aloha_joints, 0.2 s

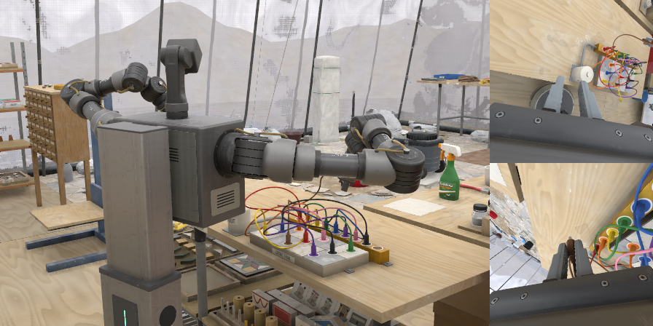R joints 77 58 -61 118 -70 -5 39, 551 -255 180, 44 47 -77, -81 -17 -56, 13. L joints 147 74 -106 141 -64 26 -18, 388 292 322, 37 -47 -80, -26 -88 39, 24. Torso joints 733. Base. Camera -1069 -1179 659, 75 63 -21, 64 -77 -2
[2.561, 1.286, -1.852, 2.458, -1.122, 0.455, -0.313, 0.22, 1.352, 1.007, -1.072, 2.062, -1.218, -0.094, 0.678, 0.12, 0.733, 0.000, 0.000, 0.000]

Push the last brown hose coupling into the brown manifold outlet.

[2.562, 1.286, -1.852, 2.458, -1.123, 0.454, -0.313, 0.22, 1.342, 1.110, -1.044, 2.079, -1.253, 0.017, 0.861, 0.00, 0.733, 0.000, 0.000, 0.000]
